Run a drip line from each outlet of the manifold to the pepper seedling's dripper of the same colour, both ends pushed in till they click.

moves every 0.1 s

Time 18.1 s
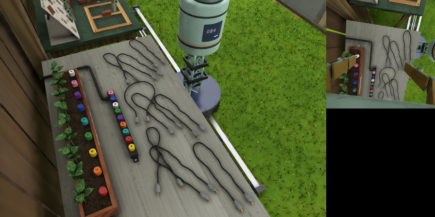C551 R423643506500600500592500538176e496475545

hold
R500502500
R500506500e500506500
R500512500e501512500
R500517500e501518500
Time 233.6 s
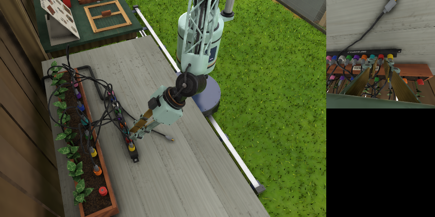C551 R472707386436577491514499401027e541551467

R531471506499503492500
R528476505499506487500
R522483504499508483500
R517488504499509480500
R517490503498509479500
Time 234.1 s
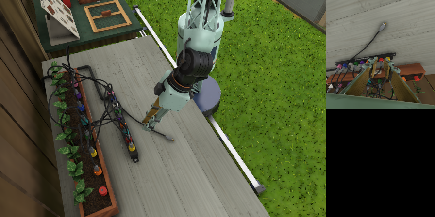C551 R485695388455589493502494400027e543539479

R516493503498508479500
R516496503498508478500
R515500503497508477500
R514502503496507477515
R513505504496507476500
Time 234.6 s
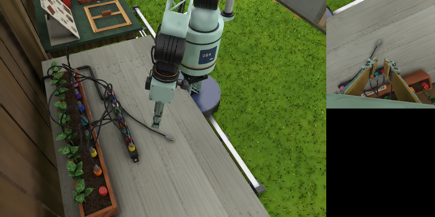C551 R494693390490599492484490402027e533536485

R511509503496508475500
R510512503495508475500
R509515503494508474500
R508518504494509473500
R506522503493510473500
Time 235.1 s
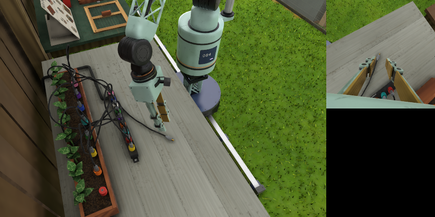C551 R500700392530593481465493407042e515542486

R506526502493511475500
R505530502493510478500
R505531500496507484500
R504528500499503491500
R503521499500501496500
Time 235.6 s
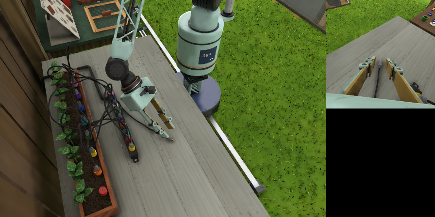C551 R503715393555578468450499413042e498556480

R501512499
R500505500
R500501500501500500500
hold
hold
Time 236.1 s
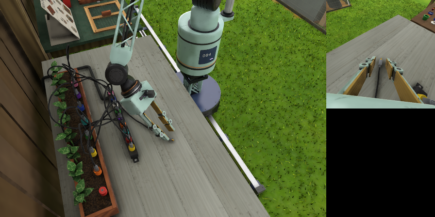C551 R503718392556577469450501413042e496559478

R500502500499500500493
R499504500499501500500
R500507499
R501509499
R502510499
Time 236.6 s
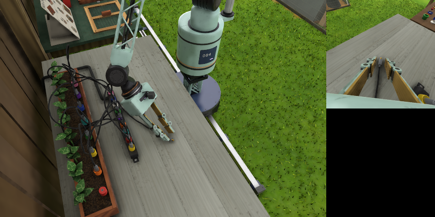C551 R503721392555577468449500414035e496561477

R502509499
R501506499
hold
hold
R500500500500500500465
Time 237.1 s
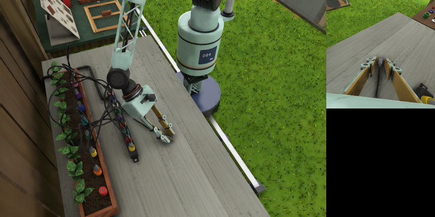C551 R504724392555577467449500414035e495562476

hold
hold
hold
hold
hold
hold
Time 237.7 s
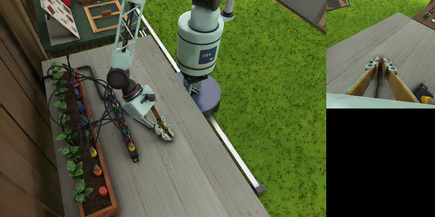C551 R504723392555577468449500414013e495562476

hold
R499487499498500501500
R497472497497499503500
R492458492497497507500
R487453484498493510500
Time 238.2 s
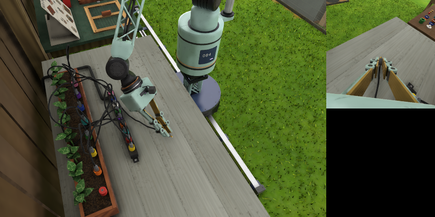C551 R501710389551579466452493412013e499555481

R481451476500488516500
R476454469501485521500
R473458463502486524500
R469464459502488526500
R467468455503489527500
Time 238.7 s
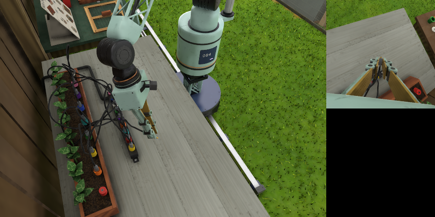C551 R487686371524595480482484403013e512548481

R465473453503491528500
R464479451503494530500
R464484451503496531500
R465490451503497532500
R466496452504498533500
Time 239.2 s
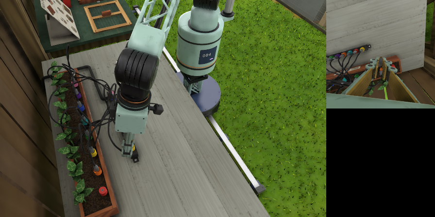C551 R467676346476597491499491400013e523561463

R469502455504500534500
R473508459503501535500
R479512465502501534500
R484515471502500531500
R487520477502500524500
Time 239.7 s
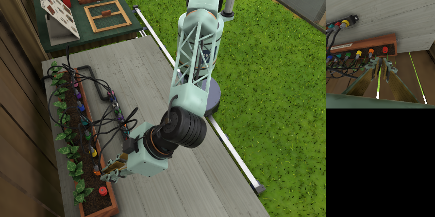C551 R454681327431572499500499400013e535588442

R489523483501500516500
R493519491500500509500
R497513497
R499507499
hold
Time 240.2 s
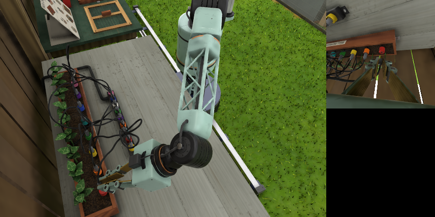C551 R452688323423564500500499400013e538601435

hold
hold
hold
hold
R499507500
R499513500501500500500
